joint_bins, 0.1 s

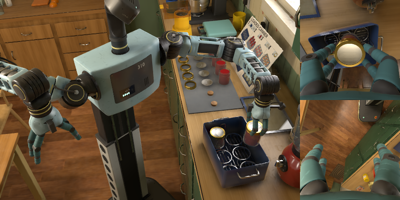R joints 41 134 -13 119 -44 101 102, 265 -394 1410, 0 0 -100, 0 100 0, 112, tips 19 -66 131, 19 66 131, -19 66 131, -19 -66 131. L joints 67 58 -64 95 -99 99 -8, 485 313 1148, -6 0 -100, 75 -66 -4, 56, tips 19 35 130, 19 -37 131, -19 -36 131, -19 35 130. Torso joints 904. Base. Camera 949 -528 2081, -62 44 -65, 63 77 -8

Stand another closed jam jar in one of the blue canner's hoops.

128 128 128 128 128 128 128 255 128 128 128 128 128 128 128 128 128 128 128 128 128 123 128 125 125 126 135 93 128 128 128 128 128 128 128 128 128 128 128 128 128 128 128 128
